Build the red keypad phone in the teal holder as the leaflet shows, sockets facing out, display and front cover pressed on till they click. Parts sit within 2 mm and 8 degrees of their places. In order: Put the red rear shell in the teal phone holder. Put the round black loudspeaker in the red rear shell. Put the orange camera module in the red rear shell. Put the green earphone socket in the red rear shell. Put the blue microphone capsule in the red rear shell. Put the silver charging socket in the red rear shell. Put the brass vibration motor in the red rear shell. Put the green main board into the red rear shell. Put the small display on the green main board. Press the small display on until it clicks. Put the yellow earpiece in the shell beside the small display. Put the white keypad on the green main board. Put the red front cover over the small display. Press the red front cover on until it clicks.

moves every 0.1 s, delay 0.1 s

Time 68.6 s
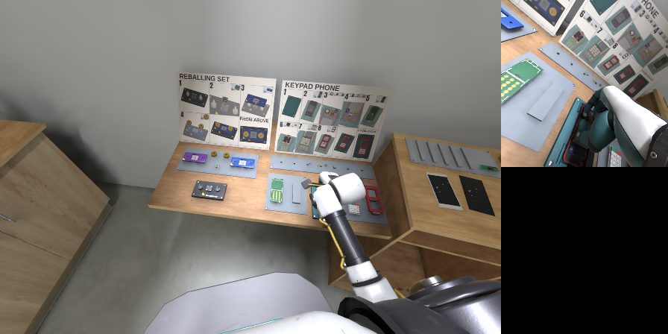C551 R565668352500600500513500599006t518532607i518562608m507543573r490541564l478539559e569630248

R499498563500495500500i500499500m500500501r500499501
R500498561501495500500r500499501
R500499557501495500500
R499504544501496499500
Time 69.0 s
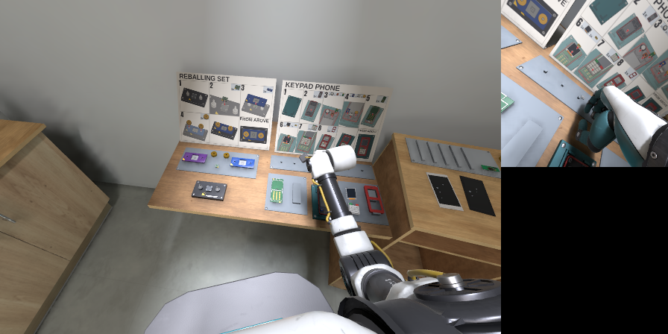C551 R565668377500600499506501600005t518532607i518562608m506543574r490540566l478539559e562625273

R499509531501497499500
R499514515
R499514505
R499511499
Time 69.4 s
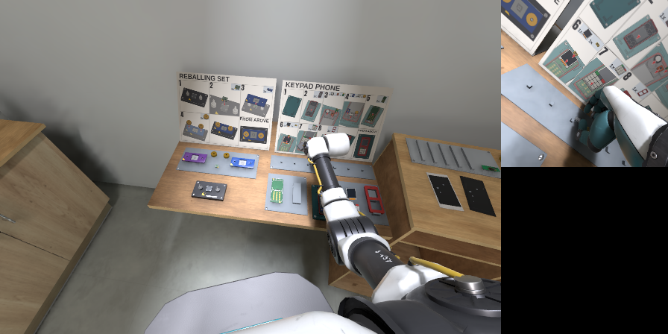C552 R565671391500600499502501600005t518532607i518562608m507543574r490540566l478539559e556618288

R500505498
hold
R499499499
hold
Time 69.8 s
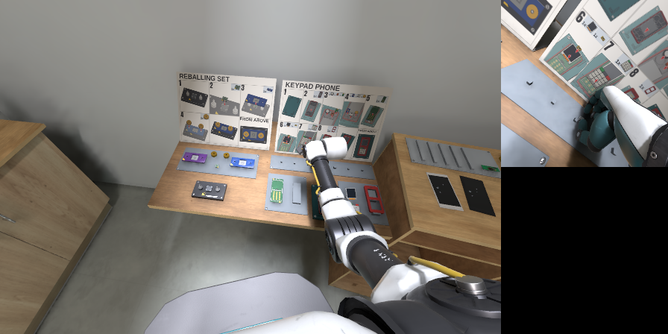C551 R565675391500600500502500600005t518532607i518562608m507543574r490540566l478539559e556618288

hold
hold
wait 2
R500498497
hold
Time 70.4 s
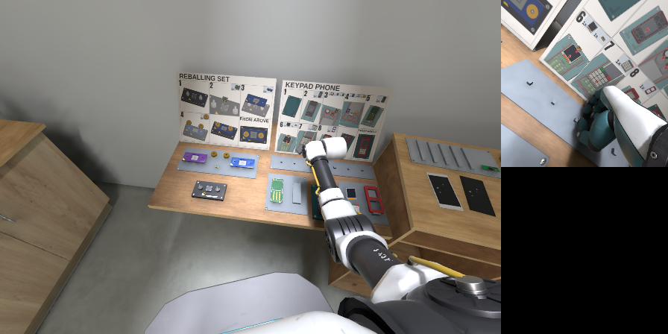C551 R565675391500600500502500600005t518532607i518562608m507543574r490540566l478539559e555618288

R500497498
hold
hold
hold
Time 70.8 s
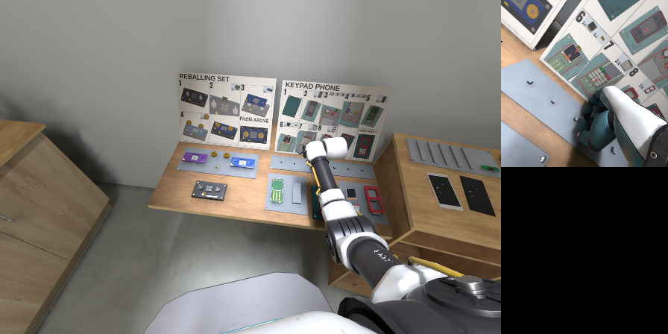C551 R565675391500600500502500600005t518532607i518562608m507543574r490540566l478539559e556618288

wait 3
R499499499
R499500499
R499501499500501500500
R499501499500502500500
R499501498
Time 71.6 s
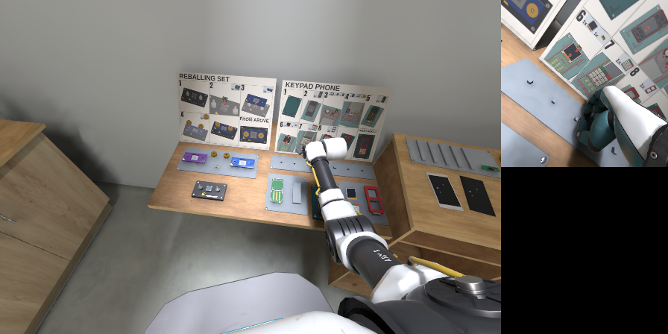C551 R565676391500600500502500600005t518532607i518562608m507543574r490540566l478539559e555618288

R499501498500501500500
hold
hold
hold
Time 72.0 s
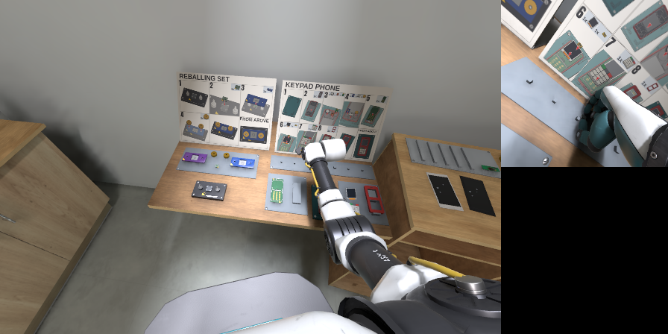C551 R565677391500600500504500600005t518532607i518562608m507543574r490540566l478539559e555618288

Rt500505500i501495500
hold
R500498499i501495500
Ri500495500
Rt500498500i500499500
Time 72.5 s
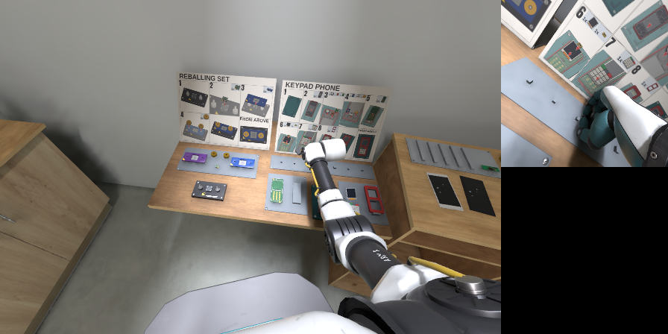C551 R565677391500600500504500600000t518537607i519557608m507543574r490540566l478539559e555618288

Rt500499498i500498498m500500499r500500499l501500499
Rm500500497r500500497l501500498
R499498499t500502499i500497499l500500497
Rm500500497r500500497
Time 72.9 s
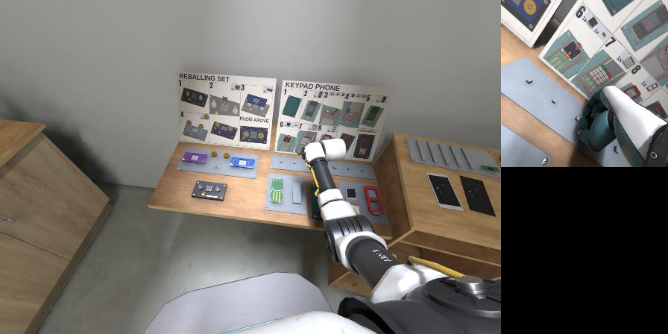C551 R565677391500600500504500600000t518535606i519555607m507543573r490540565l479539558e555618288

Rm500500497r500501498l500501498
Rr500501498
hold
R499496499
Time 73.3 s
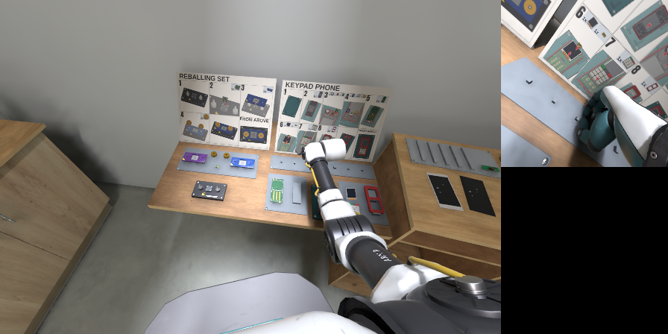C551 R565677391500600500504500600000t518535607i519555608m507543569r490541562l479540556e555618288

R499493498
R500487496500502500500
R500482493500506500500
R501479485501514500500
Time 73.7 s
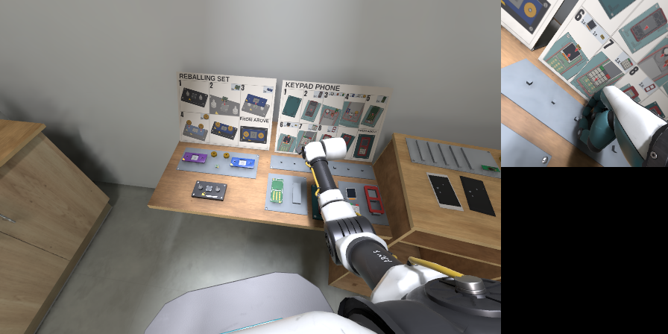C551 R565675390500600500505500600000t518535607i519555608m507543569r490541561l479540555e556619287

R501482474500523500500
R502488464500531500500
R502493459500537500500
R502497457500540500500
